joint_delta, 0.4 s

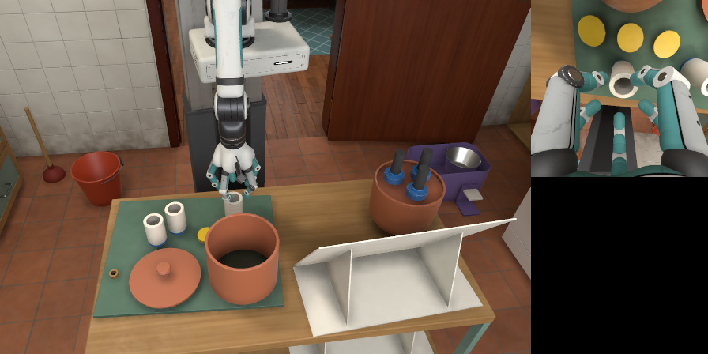R joints 12 31 128 1 21 133, 446 -81 129, 0 1 -100, -83 -55 0, 58, tips 0 -37 147, 34 -11 146, 22 30 147, -22 30 146, -35 -11 146. Torso joints 855. Base. Camera 1265 -246 922, -71 21 -67, 28 96 1

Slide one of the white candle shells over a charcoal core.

R509515496490486501501t500500499i500500500m500500500r500500500l500500500 B500500500
